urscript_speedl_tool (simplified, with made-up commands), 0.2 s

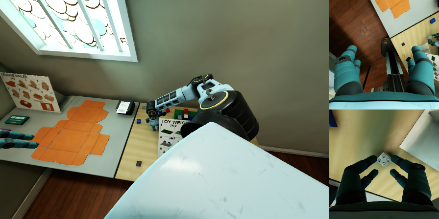R -71 730 380, 0 100 0, 41 0 -91, 28, tips 19 -22 131, 19 22 131, -19 22 131, -19 -22 131. L -413 296 55, 0 100 0, 62 0 79, 112, tips 19 66 131, 19 -66 131, -19 -66 131, -19 66 131. Base. Head -52 54. Camera 1563, 0 81 59, 100 0 0

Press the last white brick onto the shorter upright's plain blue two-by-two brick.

right: speedl(in_tool([0.000, 0.000, 0.020, 0.00, 0.00, 0.00]), a=5)
right: rq_move(190)
right: set_thumb([0.000, 0.000, 0.000])
right: set_index([0.000, 0.000, 0.000])
right: set_middle([0.000, 0.000, 0.000])
right: set_ring([0.000, 0.000, 0.000])
left: speedl(in_tool([0.000, 0.000, 0.000, 0.00, 0.00, 0.00]), a=5)
left: rq_move(0)
left: set_thumb([0.000, 0.000, 0.000])
left: set_index([0.000, 0.000, 0.000])
left: set_middle([0.000, 0.000, 0.000])
left: set_ring([0.000, 0.000, 0.000])
set_base([0.000, 0.000, 0.00])
set_head([0.00, 0.00])
